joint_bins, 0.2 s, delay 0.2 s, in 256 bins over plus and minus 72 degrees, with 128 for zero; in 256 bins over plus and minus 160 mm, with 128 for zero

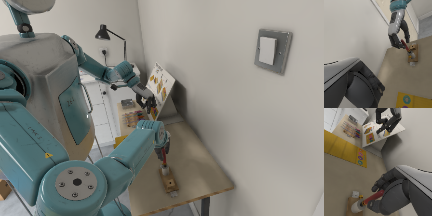R joints 64 45 -86 110 61 -40 2, 424 -82 851, 3 6 -100, 41 91 6, 20, tips 15 29 125, 24 64 126, 6 64 125. L joints 27 47 -40 138 34 -75 29, 386 140 923, 6 -5 -100, -82 56 -8, 0, tips 21 -44 80, 17 -48 124, 6 -44 74. Torso joints 323. Base. Camera 401 -644 1353, 6 88 -47, 99 -11 -8

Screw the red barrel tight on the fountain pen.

128 119 133 111 154 107 83 53 128 128 128 128 128 128 128 128 128 128 128 128 128 128 128 128 0 128 128 128 128 128 128 128 128 128 128 128 128 128
